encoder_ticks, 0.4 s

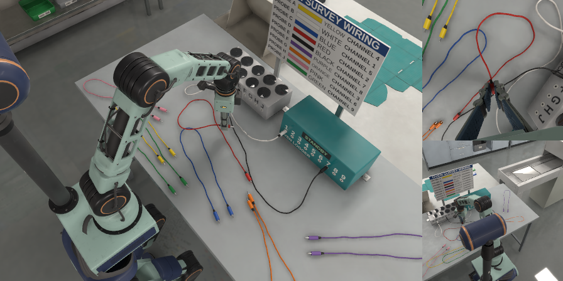R joints 5 24 14 106 -8 51 60, 495 47 74, 0 -1 -100, 74 68 -1, 10. Torso joints 319. Base. Camera -9 -526 1134, 33 43 -84, 78 -63 -2
2109,2324,2207,3250,1961,2630,2728,10,319,0,0,2048

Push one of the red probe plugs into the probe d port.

2042,2431,2274,3085,1898,2700,2548,0,319,0,0,2048
